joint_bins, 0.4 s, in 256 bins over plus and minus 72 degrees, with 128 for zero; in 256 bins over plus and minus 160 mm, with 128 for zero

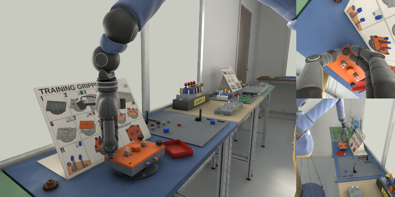R joints 131 -17 -131 102 -33 28 -109, 619 257 82, 3 -3 -100, 73 -68 4, 25, tips 0 -25 176, 15 23 178, -15 23 178. Torso joints 663. Base. Camera 185 647 342, 59 -79 -19, -80 -60 -1

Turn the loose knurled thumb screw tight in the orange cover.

128 128 127 130 130 125 71 33 128 131 128 128 125 128 128 125 128 129 128 128 128
